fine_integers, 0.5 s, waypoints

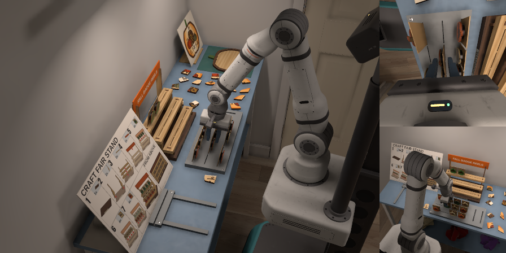R 430 -17 859, 8 0 -100, 99 13 8, 25. Camera 1 1181 2010, 31 -69 -65, -92 -40 -1
43046,-1744,85880,20256,23161,809,2503

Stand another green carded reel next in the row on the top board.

43078,-1745,86117,20259,23159,817,0
